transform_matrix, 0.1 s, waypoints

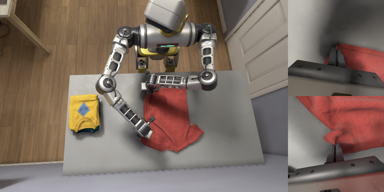R 545 -164 839, 2 -2 -100, 54 84 0, 3. L 279 -100 827, 0 -5 -100, 3 100 -5, 4. Base. Camera 594 -195 1902, -26 6 -96, 8 100 4
right matrix: -0.839 0.543 0.024 0.545 0.543 0.840 -0.015 -0.164 -0.028 0.000 -1.000 0.839; gripper: 0.003
left matrix: -1.000 0.029 -0.003 0.279 0.029 0.998 -0.052 -0.100 0.002 -0.052 -0.999 0.827; gripper: 0.004
base: 0.000 0.000 0.000

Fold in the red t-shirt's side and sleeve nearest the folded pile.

right matrix: -0.879 0.476 0.033 0.546 0.476 0.879 -0.019 -0.165 -0.038 -0.002 -0.999 0.849; gripper: 0.001
left matrix: -1.000 0.029 -0.003 0.280 0.029 0.996 -0.078 -0.098 0.001 -0.078 -0.997 0.831; gripper: 0.002
